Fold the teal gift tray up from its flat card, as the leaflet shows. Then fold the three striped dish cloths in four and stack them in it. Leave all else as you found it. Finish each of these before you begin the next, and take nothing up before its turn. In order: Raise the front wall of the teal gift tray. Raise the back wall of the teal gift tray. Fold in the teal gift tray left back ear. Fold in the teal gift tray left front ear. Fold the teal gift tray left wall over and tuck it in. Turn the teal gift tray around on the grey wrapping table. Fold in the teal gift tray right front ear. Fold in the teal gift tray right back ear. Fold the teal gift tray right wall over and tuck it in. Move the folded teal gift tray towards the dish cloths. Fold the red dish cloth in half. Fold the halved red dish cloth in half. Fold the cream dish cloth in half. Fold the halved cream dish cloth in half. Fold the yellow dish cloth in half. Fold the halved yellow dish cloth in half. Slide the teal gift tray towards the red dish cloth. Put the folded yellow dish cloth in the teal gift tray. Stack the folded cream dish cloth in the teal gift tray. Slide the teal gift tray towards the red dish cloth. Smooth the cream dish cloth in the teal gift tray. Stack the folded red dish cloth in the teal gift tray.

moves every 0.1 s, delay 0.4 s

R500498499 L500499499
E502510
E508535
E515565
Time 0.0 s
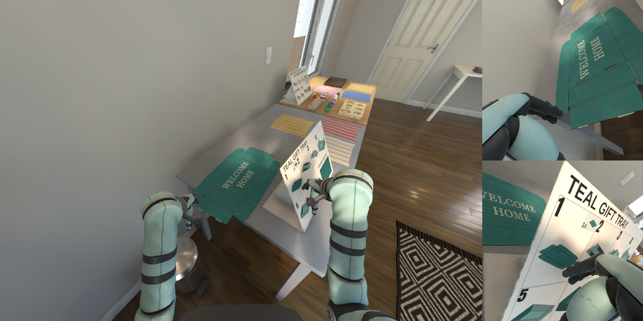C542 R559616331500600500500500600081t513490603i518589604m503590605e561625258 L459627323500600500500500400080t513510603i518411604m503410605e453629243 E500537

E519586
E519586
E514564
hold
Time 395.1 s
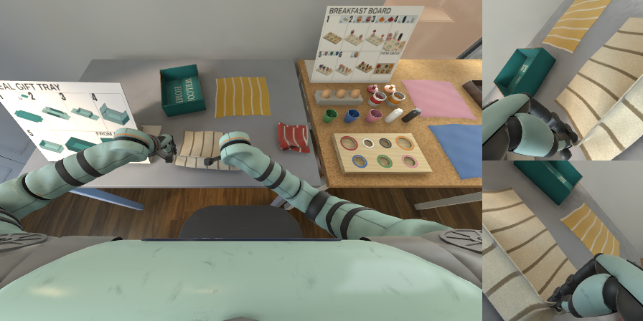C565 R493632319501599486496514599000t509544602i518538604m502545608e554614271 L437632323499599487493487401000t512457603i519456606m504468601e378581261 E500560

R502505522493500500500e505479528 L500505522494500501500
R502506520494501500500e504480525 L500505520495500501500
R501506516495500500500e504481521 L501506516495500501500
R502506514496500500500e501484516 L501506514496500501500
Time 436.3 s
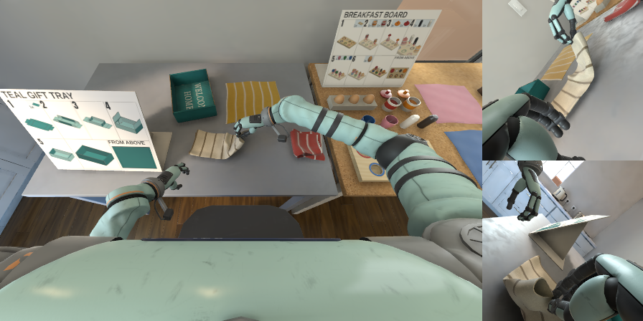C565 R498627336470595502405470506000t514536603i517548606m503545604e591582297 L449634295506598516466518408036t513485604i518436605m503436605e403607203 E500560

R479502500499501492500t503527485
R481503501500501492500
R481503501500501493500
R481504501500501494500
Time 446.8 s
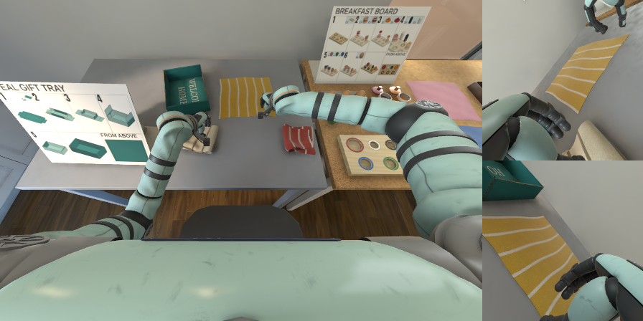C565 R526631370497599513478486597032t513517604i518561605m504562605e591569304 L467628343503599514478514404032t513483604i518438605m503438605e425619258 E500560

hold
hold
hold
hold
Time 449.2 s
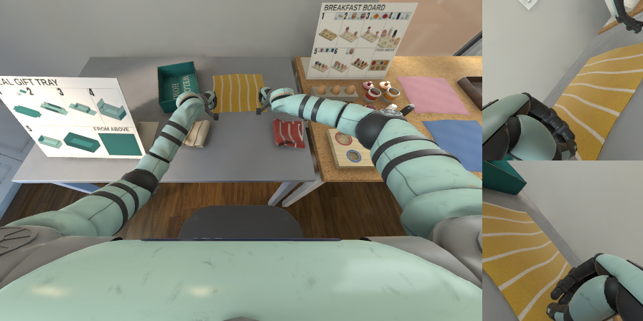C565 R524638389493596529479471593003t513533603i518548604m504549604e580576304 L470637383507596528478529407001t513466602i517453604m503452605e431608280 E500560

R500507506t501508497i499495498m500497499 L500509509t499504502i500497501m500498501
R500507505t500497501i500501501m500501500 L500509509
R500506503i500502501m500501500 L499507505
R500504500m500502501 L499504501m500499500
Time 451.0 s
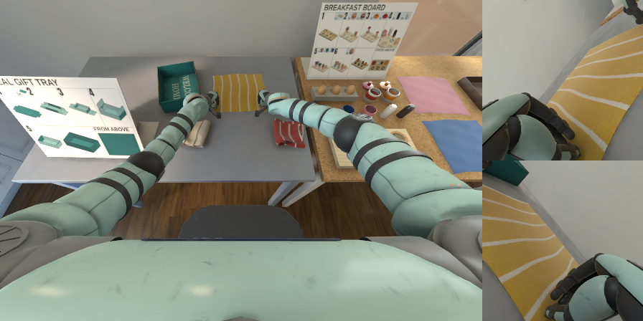C565 R524647395493595530478469593006t513530605i517549605m504549605e569581304 L471647393507595530478531407006t512470605i517451605m503451605e436600290 E500560

R500499498 L500500499
R500500498 L500501499
L501501498
R501499495 L502501495
R503500488 L503501489
R505500483 L505500485t501503501
R505499482 L505500483t501504501
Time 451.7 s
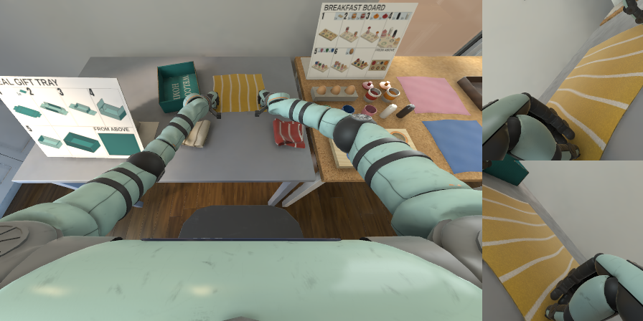C565 R524647396493595530478469593006t513530605i517549605m504549605e568581304 L470648393507595530478531407005t512469604i517451605m503451605e436600290 E500560

R505500482 L505500483t501505501
R505500482t500497500 L505501484t501505501
R504500481 L503501482t501506501
R502500478t500497501 L501501479
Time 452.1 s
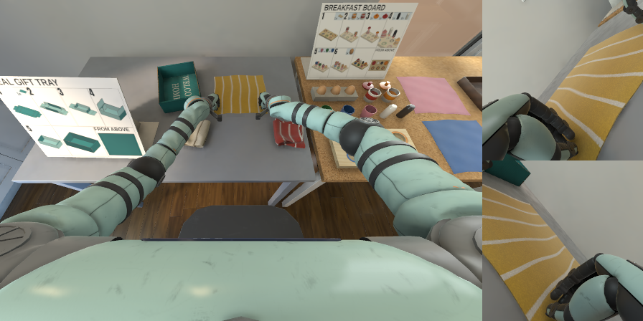C565 R526647391493595530479469593005t513532604i517549605m504549605e574582302 L472648389507595530478531407003t512467604i517451605m503451605e436603287 E500560

R500500476t500496501 L500501477t500507502
R500500475 L500501476
R500501475 L499502476t500507502
R499501476t500496501 L499502476t500508502
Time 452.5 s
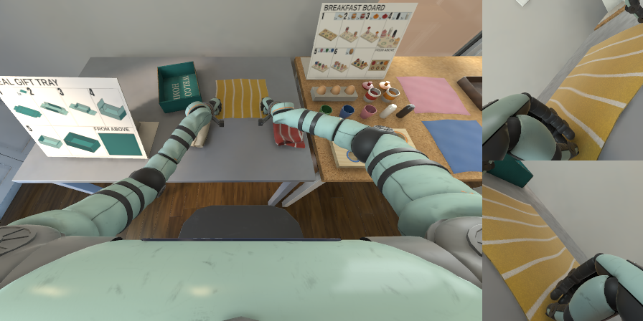C565 R527648383493595530479469593005t513531604i517549605m504549605e584586297 L474648381507595530478531407003t513468604i517451605m503451605e435610278 E500560

R500501476500500500500 L499502476
R499501476t499494502 L500502476t500509502
R499501481 L500502481
R500501490 L499502490t500510502
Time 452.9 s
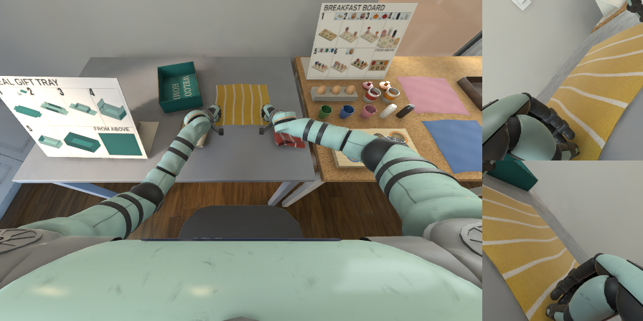C565 R527648372493595530479469593004t513532604i517549605m504549605e590589292 L474648372507595530479531407003t513467604i517451605m503451605e433615270 E500560

Rt500493502
hold
Lt499510502
Rt500492502
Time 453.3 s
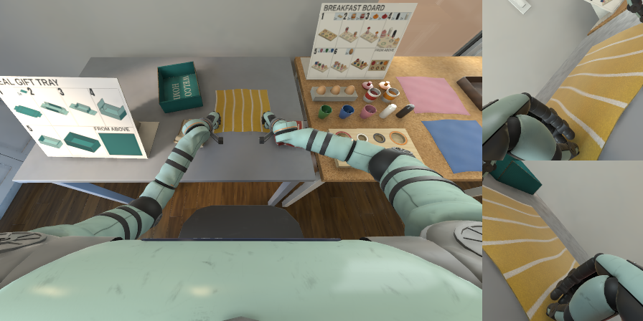C565 R527648364493595531479469593004t512532604i517549605m504549605e594592288 L474648364507595530478531407004t513468604i517451605m503451605e432618264 E500560

R500501500
R500501493 L499502493t499511503
R499501482t500492502 L499502482
R499501474 L499502473
R499501471t500492501 L499502471
R499501471 L499502471
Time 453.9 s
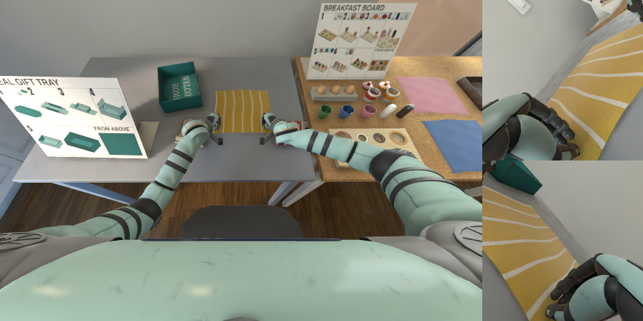C565 R527647364493595530479469593005t513531605i517549605m504549605e594592288 L474648363507595530478531407005t513469604i517451605m503451605e432618263 E500560

R499502472t501492501 L499502472t500511501
R499502473 L499503472
R499501473 L499503472
R499501472t501493501 L499502472
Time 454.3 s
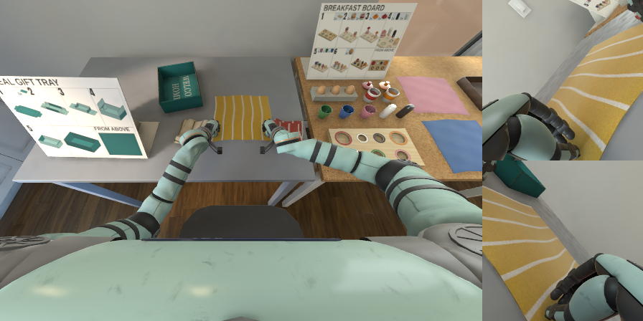C565 R527647351493595531479469593007t512529605i517549605m504549605e598596281 L474647351507595530479531407006t512470605i517451605m503451605e431621252 E500560

R499502471 L499502472t501510502
R499502472t500495501 L499502471t501509502
R499501472 L499502471
R499501472 L498502472t501508502
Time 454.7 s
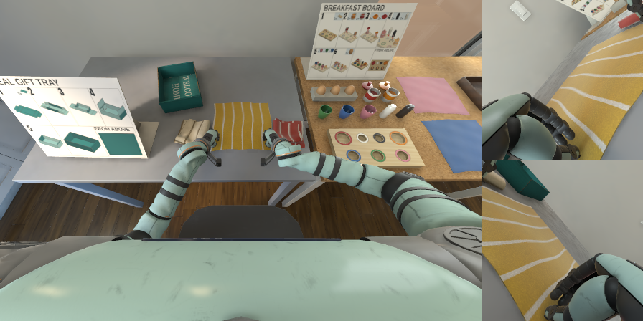C565 R527647339493595530479469593008t513529605i517549605m504549605e602599273 L473647339507595530479531407007t512471604i517451605m503451605e431623240 E500560

R499502472 L499502472t501508501
R499502471 L499502471t501508501
R499501471t500495502 L499502471
R499501472t500495502 L499501472t500507502
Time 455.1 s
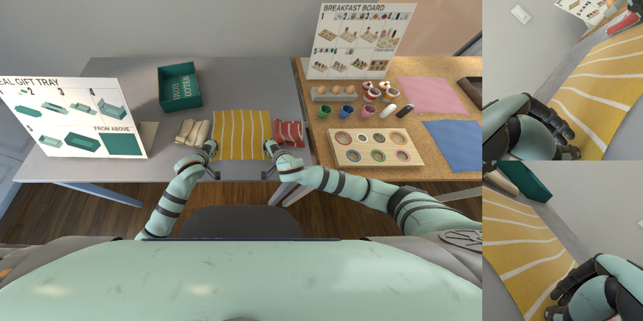C565 R527647328493595530479469593008t513529604i517549605m504549605e604602265 L473647328507595530479531407007t512471605i517451605m503451605e430623228 E500560

R499502472 L499501472
R499502475 L499501475
R499501482 L499502482
R500501486 L499502486t500506501
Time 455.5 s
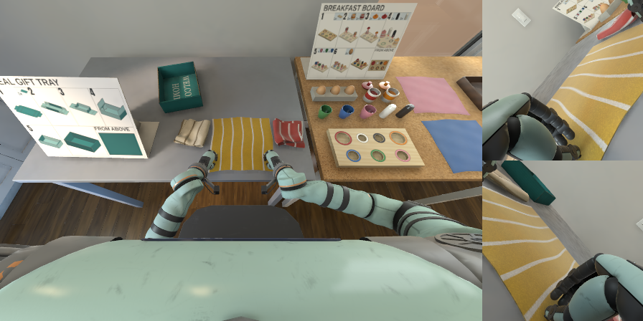C565 R527647317493595530479469593007t513529605i517549605m504549605e605605259 L473647317507595530479531407007t513471604i517451605m503451605e430621219 E500560

R500502488t499494501 L499502488
R499502491 L499501490
R499502495 Lt500507501
hold
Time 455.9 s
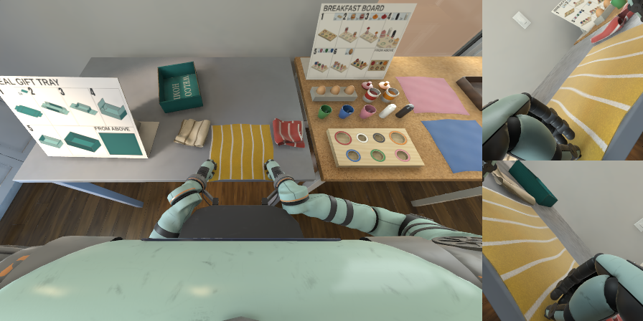C564 R526647308493595530479469593006t513530605i517549605m504549605e606606251 L473647308507595530479531407007t513471605i517451605m503451605e430619210 E500560

Rt500493501
hold
Lt500505501
R500497500t501493501
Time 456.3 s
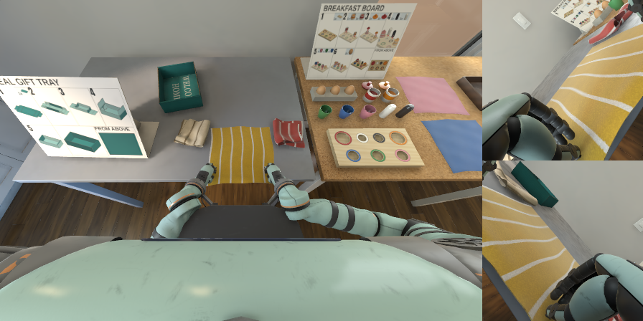C565 R527647305493595530479469593005t512531604i517549605m504549605e606607248 L473647305507595530479531407007t513471605i517451605m503451605e429617206 E500560

R500494501
R499495503t501497500
R499497506t500503499 Lt500504501
R499499508t500505499
R500499508
R500500506
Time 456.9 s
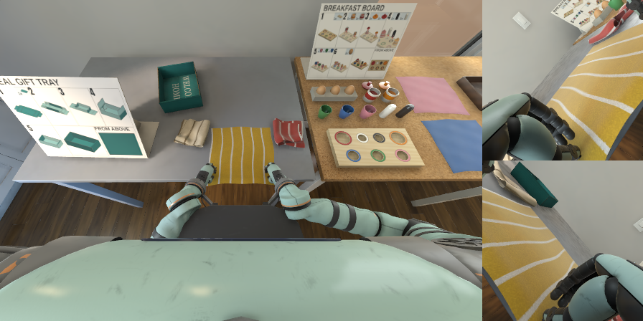C565 R527646305493595530479469593011t513525605i517549605m504549605e606607248 L473647305507595530479531407007t513471605i517451605m503451605e429617206 E500560

R500501503 Lt499503501
R499502501
R499503500
R500502500 Lt500503500
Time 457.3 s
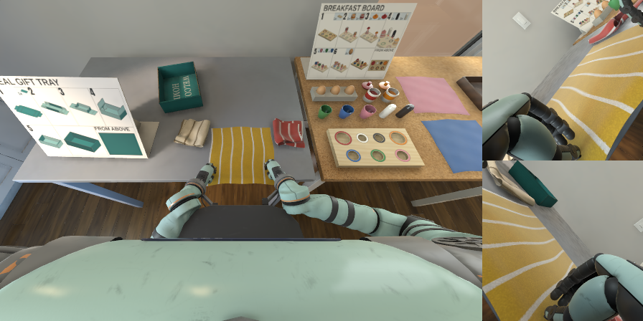C565 R527646309493595530478469593007t513529604i517549605m504549605e606607251 L473647305507595530479531407007t513471605i517451605m503451605e429617205 E500560

hold
R500500500
hold
Rt499500501
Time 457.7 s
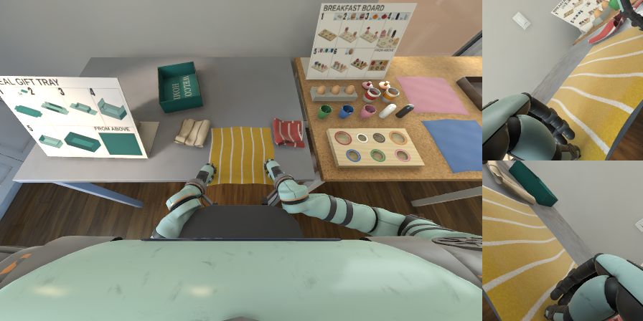C564 R526648309493595530478469593006t513530604i517549605m504549605e605607251 L473647305507595530479531407006t513471605i517451605m503451605e429617206 E500560

hold
Rt499499501 Lt500502501
hold
R500501500t499498500
R500501499
R500500497t499497500
R499500495
R499500495t499496501 Lt499502501
R500500495t500495501
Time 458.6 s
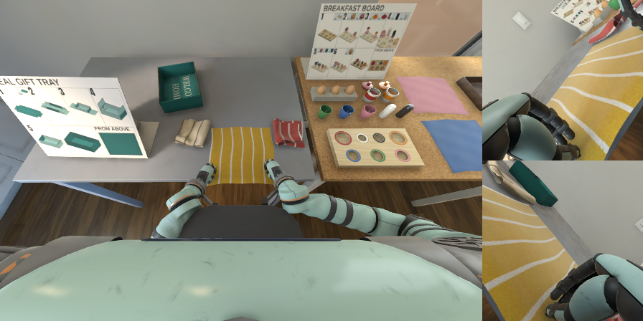C564 R527648309493595530479469593004t513532604i517549605m504549605e605607250 L473648305507595530479531407006t513470604i517451605m503451605e429617206 E500560

R500500494
R500500495
Rt500494501
Rt500494502 Lt500502500
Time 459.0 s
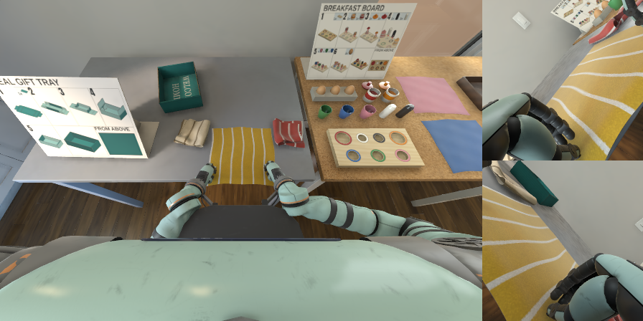C565 R526648307493595530479469593004t512532604i517549605m504549605e605607249 L473647305507595530479531407006t513470605i517451605m503451605e429617205 E500560

hold
hold
R500497499t501491501i500502500m500502500 L500497499t499504500i500498500m500498500
R500494498t501491501 L500493499
